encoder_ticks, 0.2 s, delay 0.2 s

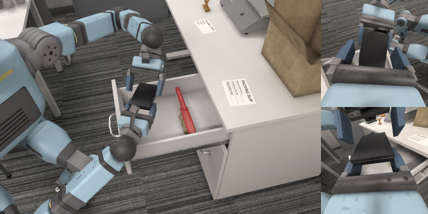R joints 41 -15 -56 83 -88 46 -53, 428 338 305, -28 96 0, 96 28 0, 72. L joints -2 75 15 129 -66 71 -37, 421 367 356, 21 -70 -68, -96 -29 0, 93. Torso joints 99. Camera 841 -119 1001, -39 53 -75, 84 54 -5
2516,1883,1406,2991,1045,2570,1442,72,2024,2907,2219,3511,1299,2855,1624,93,99

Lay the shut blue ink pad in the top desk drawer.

2515,1883,1406,2991,1045,2570,1441,62,2013,2897,2215,3512,1284,2850,1617,93,99
